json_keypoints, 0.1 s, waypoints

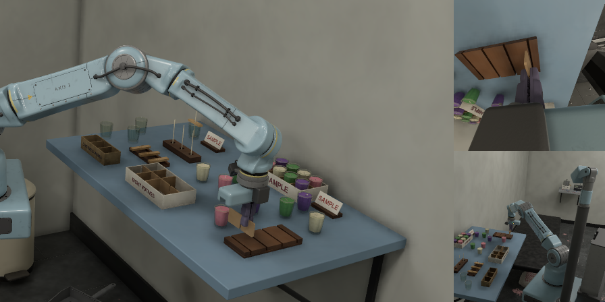R 624 -364 79, 0 0 -100, -95 -32 0, 2. Base. Camera 20 -1760 806, 34 87 -35, 94 -32 11
{"arm": {"points": [624.5, -363.8, 199.0, 634.5, -360.3, 79.0, 614.0, -367.1, 79.0]}, "base": [0.0, 0.0, 0.000]}

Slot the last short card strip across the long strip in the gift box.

{"arm": {"points": [599.0, -281.4, 219.0, 606.6, -274.6, 99.0, 592.0, -288.2, 99.0]}, "base": [-0.2, 0.0, 0.000]}
